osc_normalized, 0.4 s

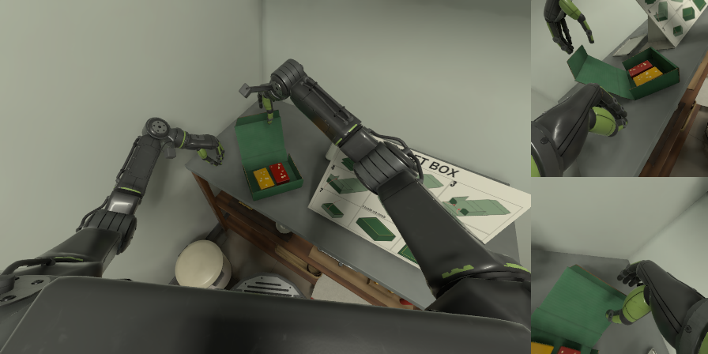R 658 55 1024, 12 4 -99, 92 38 13, 65, tips 15 7 124, 21 86 125, 4 87 125, -12 87 122, -28 89 109. L 526 223 892, -5 -26 -96, -50 84 -21, 0, tips 15 -37 124, 21 -50 125, 4 -51 126, -12 -51 122, -27 -75 109. Base. Head 5 55. Camera 96 8 1435, 57 5 -82, 9 -100 0

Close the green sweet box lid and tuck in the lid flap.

[-0.017, -0.022, -0.300, -0.013, 0.041, 0.008, -0.35, 0.000, 0.000, 0.000, 0.000, 0.000, 0.000, 0.000, 0.000, 0.000, 0.000, 0.000, 0.000, 0.000, 0.000, 0.000, 0.043, -0.018, -0.016, 0.000, 0.000, 0.000, 0.99, 0.000, -0.029, -0.004, -0.001, 0.007, 0.002, 0.000, 0.000, 0.000, 0.000, 0.000, 0.000, -0.001, 0.069, 0.000, 0.000, 0.000, 0.000, 0.000, 0.000]
